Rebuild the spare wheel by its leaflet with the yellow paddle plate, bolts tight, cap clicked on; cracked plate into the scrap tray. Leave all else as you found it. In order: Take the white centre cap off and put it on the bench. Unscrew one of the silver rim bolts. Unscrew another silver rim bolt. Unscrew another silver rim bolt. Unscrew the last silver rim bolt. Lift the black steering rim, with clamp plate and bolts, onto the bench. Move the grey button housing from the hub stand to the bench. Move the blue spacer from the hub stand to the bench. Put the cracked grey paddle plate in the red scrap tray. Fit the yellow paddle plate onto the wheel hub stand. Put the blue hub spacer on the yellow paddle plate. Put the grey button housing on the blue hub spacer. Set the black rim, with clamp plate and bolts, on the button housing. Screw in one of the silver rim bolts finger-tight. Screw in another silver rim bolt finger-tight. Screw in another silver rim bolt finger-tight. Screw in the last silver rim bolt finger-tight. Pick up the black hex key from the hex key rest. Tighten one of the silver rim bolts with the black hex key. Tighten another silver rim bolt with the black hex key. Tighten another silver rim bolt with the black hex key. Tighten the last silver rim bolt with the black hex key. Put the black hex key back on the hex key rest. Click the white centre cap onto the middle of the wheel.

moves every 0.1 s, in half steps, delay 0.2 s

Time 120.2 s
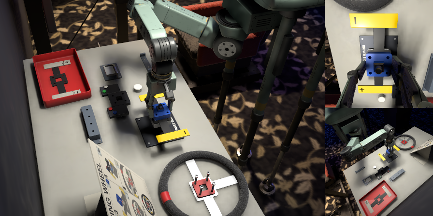C546 R508723467500600500406500467058e488672555

R500500500
hold
R500500500500500500513
hold
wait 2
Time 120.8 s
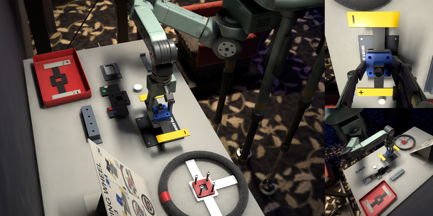C546 R508724467500600500406500467059e488672555

hold
hold
R500496500
R500476500
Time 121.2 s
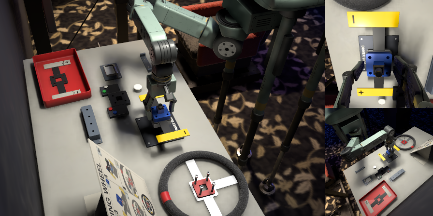C546 R508724467500600500406500467071e488673555

R500454500
R500450503
R494458505
R481474515
